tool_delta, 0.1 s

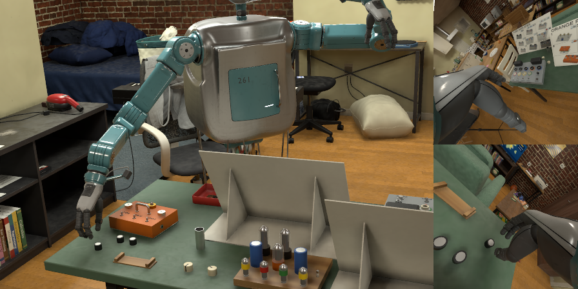R -406 750 1562, -1 100 0, -40 0 -91, 33, tips 14 23 124, 24 71 125, 6 71 125. L 515 315 1960, 0 100 0, -41 0 91, 96, tips 15 12 123, 21 -106 124, 4 -106 125. Base. Camera 807, -2 31 95, 100 6 0

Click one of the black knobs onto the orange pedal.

R507500511500500500499t501503500i500499500m500499500 L500500500 B500500500
